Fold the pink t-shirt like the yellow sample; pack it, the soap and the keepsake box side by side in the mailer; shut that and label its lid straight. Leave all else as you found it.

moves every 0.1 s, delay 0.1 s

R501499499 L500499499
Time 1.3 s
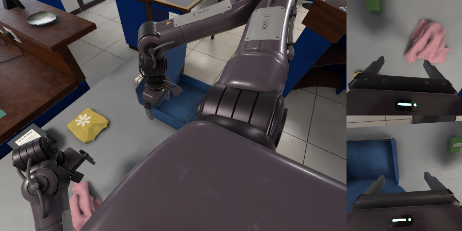C556 R488634349500600500449500414110e556537348 L421648284500600500449500414110e456621205 E440555

E509500
E532501
L501500498 E564502
E597503
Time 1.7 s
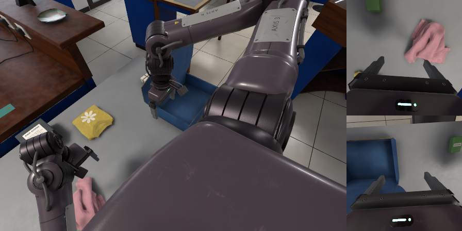C556 R493634350500600499446500416110e561537345 L423648288500600500446500416110e455621207 E443555

E623504
L500499499 E638505
E638505
E625504
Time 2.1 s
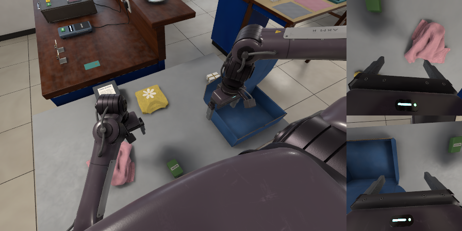C557 R550634340500600499413500451110e608537305 L459648317500600500413500451110e449620232 E470556

E599503
E564502
hold
hold
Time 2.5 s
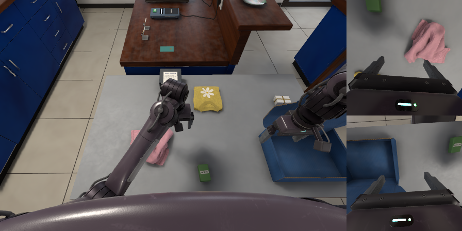C558 R596634305500600500400500498110e630536246 L505647328500600500400500498110e456620257 E498557

hold
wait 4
L499499500501500500500
L500496505504502500500
L502491514508504501500
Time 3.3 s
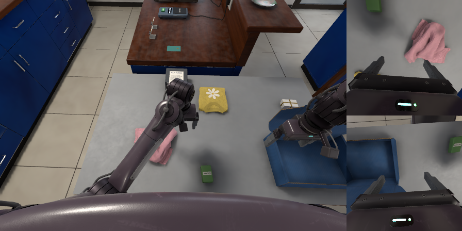C558 R598634302500600500400500500110e631536243 L508647328500600500400500500110e457620258 E500557

L505486522513507502500
R499499498 L508481530519510502500
L512475535523512502500
L517468537525515503500
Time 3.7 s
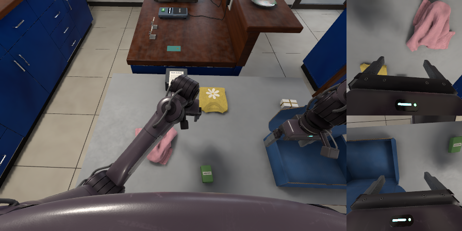C558 R598634302500600500400500500110e631536243 L510642337498598520401496511110e453618263 E500557

L523462537528519503500
L529460533529523503500
L533461526528526503500e480479531
L535465517527529504500e477474533
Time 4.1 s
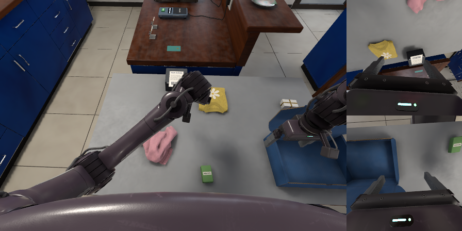C558 R598634302500600500400500500110e631537243 L521627354505582557408482534110e446612276 E500557

L534473507523532506500e474470532
L529484498519534508500e474466530
L520497490513534510500e472462528
L507512484507533513500e472459525
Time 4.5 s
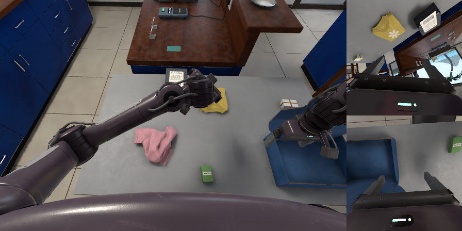C558 R598634302500600500400500500110e631537243 L534615358527561574429461558110e435599290 E500557

L491524480502530516500e472456521
L473533480496526518500e472455516
L455536481491521519500e473455511
L440536482487516520500e474455507
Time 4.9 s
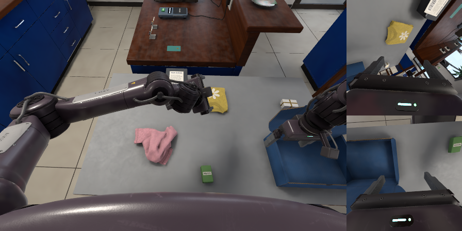C558 R598634302500600499400500500110e631537243 L533625351547566559478444580110e422580299 E500557

L428532482484511521500e476457503
L421525482483506520500e478461498
L419518481482501519500e480463496
L422510480482497517500e485468495
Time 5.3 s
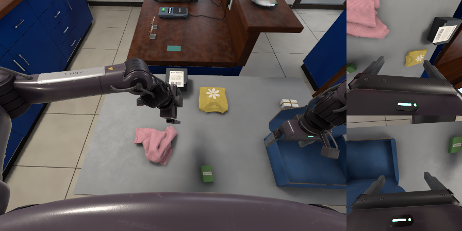C558 R598634302500600499400500500110e631537242 L503639343532588534508461592110e410562300 E500557

L428504480483495515500e486472494
L437499480485494512500e488475492
L448496481487493510500e490482493
L459495483490494508500e492486494
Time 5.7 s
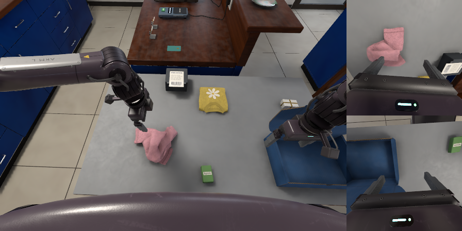C558 R598634302500600499400500500110e631537242 L476641337512598515509484598110e402549296 E500557

L469495486492495506500e496488496
L481496491495496504500
L491498495
hold
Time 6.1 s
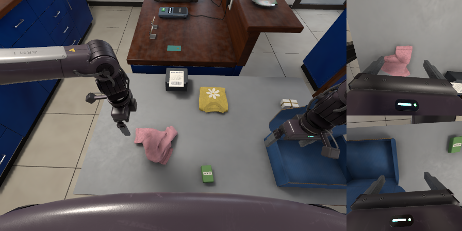C558 R598633302500600500400500500110e631537242 L459639330500600501500499600110e399543294 E500557

L499500499
hold
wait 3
L498499498
hold
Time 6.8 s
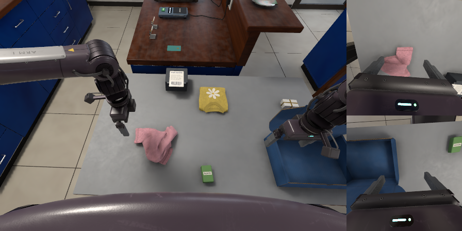C558 R598633302500600500400500500110e631537242 L458639330500600500500500600110e399543294 E500557

hold
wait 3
R499501498500501501500
R498503498500501503500
R497504498501501504500
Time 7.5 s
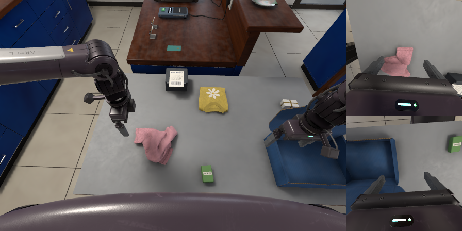C558 R598634302498600499400498501110e631537242 L458639330500600500500500600110e399543294 E500557

R496505498501502505500
R493507498501502506500
R490509498500501507500e502517497
R486511500500500509500e503527496
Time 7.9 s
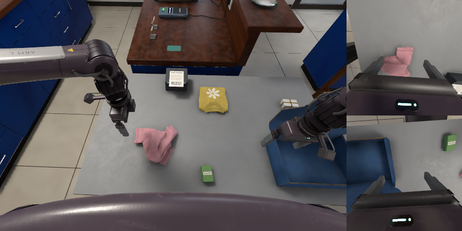C558 R595637303490599501401490503110e632541240 L458639330500600500500500600110e399543294 E500557

R482513501501500510500
R477513502502499511500e500530498 Le500501501
R472513504501498511500e498530502
R465512507501496512500e496535507
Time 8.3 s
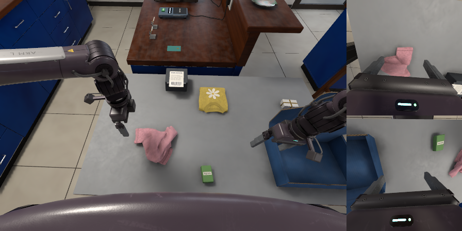C558 R588643304476597501403476503110e632553238 L458639330500600500500500600110e399544293 E500557

R457512509502494513500e493539511
R452511510502493513500e491536516
R448509511502491513500e488534522
R443506512503488512500e485532527
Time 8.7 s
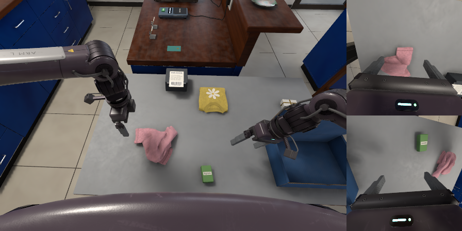C558 R567649309456590500411456492110e630568243 L458639330500600500500500600110e399544294 E500557

R439502512504486511500e482529532
R438499510505484510500e480523537
R438497508505483509500e477517540
R439495507505481507500e474511544
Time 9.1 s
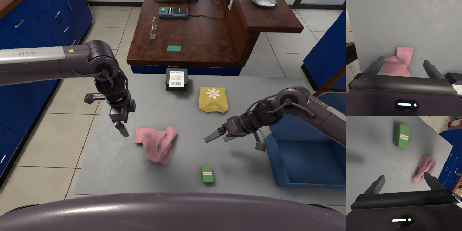C558 R544651314443582495422444473110e623580256 L458639329500600500500500600110e399544293 E500557

R441494504506480504500e471505547
R446494502508479502500e470499546
R452494500508478501500e469493544
R458494500508478499500e467486543 L500499498
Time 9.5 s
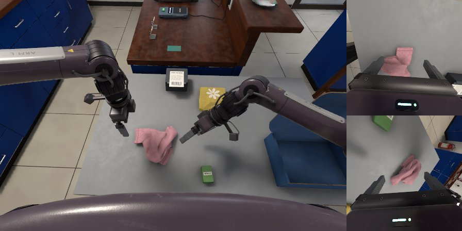C558 R516648316441579482441443443110e611582275 L458639329500600500500500600110e399544293 E500557

R465495501509479496500e466481540
R473497502510479494500e465476537
R481499503511480493500e467473532
R488499506511481492500e467470528
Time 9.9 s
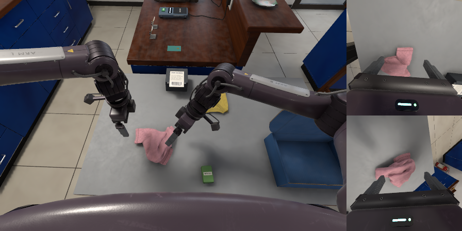C558 R502647318454585476461456419110e597574293 L458639329500600500500500600110e399544293 E500557

R494500509511483490500e467469524
R499499513511484490500e468468520
R504498515510486490500e470469516
R507497517510488490500e473470512
